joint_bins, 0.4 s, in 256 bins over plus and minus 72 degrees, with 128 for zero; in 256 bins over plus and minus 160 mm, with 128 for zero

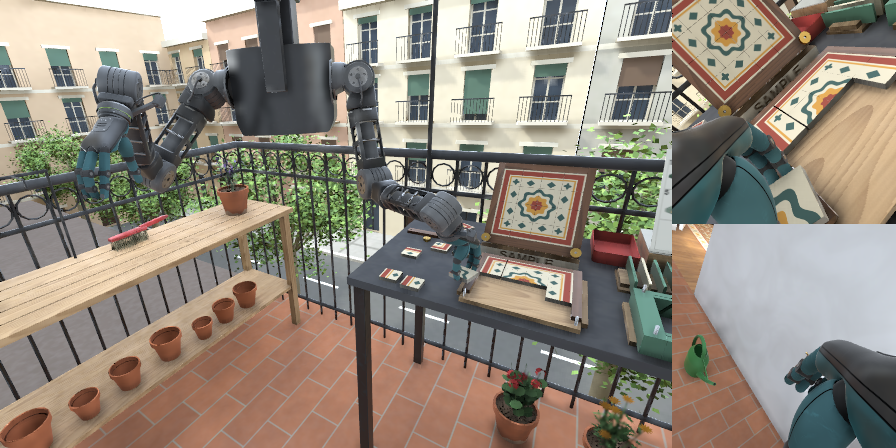R joints 33 26 -14 116 25 -104 23, 557 -244 375, 0 0 -100, 100 0 0, 96, tips 15 -12 123, 21 106 124, 4 106 125, -13 107 122. L joints 10 6 24 85 -36 -107 102, 383 524 64, 0 0 -100, 70 -72 0, 50, tips 15 -13 124, 24 -78 126, 7 -78 125, -10 -42 56. Torso joints 487. Base. Camera 1209 273 533, -93 -10 -36, -8 99 -6

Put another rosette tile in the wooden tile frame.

128 128 128 128 128 128 128 255 128 128 128 128 128 128 128 128 128 128 128 128 111 147 127 135 155 164 82 92 128 126 128 128 129 128 127 129 127 128 128 128 128 128 128 128
